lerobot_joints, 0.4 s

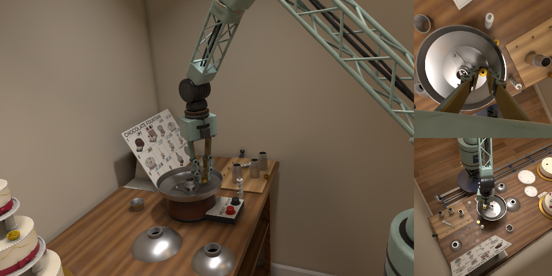R joints 23 42 104 0 35 -163, 739 -296 125, 0 0 -100, -63 -77 0, 25. Torso joints 103. Camera 286 709 665, 37 -87 -33, -93 -36 -7
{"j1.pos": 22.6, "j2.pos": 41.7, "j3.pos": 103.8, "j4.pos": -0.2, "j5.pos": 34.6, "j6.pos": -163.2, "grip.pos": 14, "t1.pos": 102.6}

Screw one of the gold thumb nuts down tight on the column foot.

{"j1.pos": 22.6, "j2.pos": 41.7, "j3.pos": 103.8, "j4.pos": -0.1, "j5.pos": 34.6, "j6.pos": -151.4, "grip.pos": 8, "t1.pos": 102.6}
